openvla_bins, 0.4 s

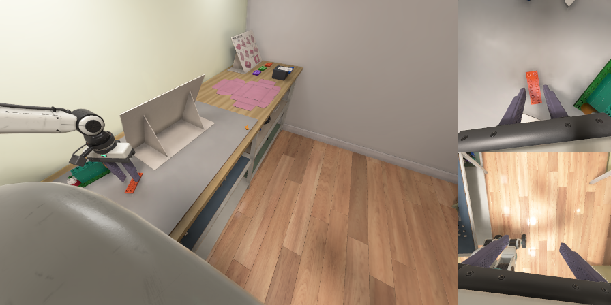R 443 204 160, 0 70 72, 77 46 -44, 128. L -384 97 623, 0 69 72, -100 -2 3, 44. Base. Head 30 46. Camera 563, 0 -70 -72

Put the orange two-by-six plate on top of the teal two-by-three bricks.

128 128 128 128 128 128 255 129 139 141 128 128 128 87 128 128 128 128 128
